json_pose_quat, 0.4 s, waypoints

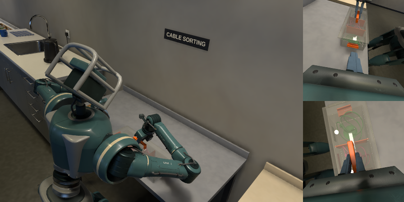R 367 12 108, -3 43 -90, 100 1 -3, 14. L 359 308 129, 0 -83 -55, -100 0 0, 0. Base. Camera -323 -706 917, 64 60 -48, 71 -70 7
{"right": {"position": [0.367, 0.012, 0.108], "rotation": [0.167, -0.690, -0.690, -0.143], "gripper": 0.014}, "left": {"position": [0.359, 0.308, 0.129], "rotation": [0.333, 0.623, -0.623, 0.337], "gripper": 0.000}, "base": [0.000, 0.000, 0.000]}

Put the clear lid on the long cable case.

{"right": {"position": [0.366, 0.011, 0.099], "gripper": 0.000}, "base": [0.000, -0.001, 0.000]}
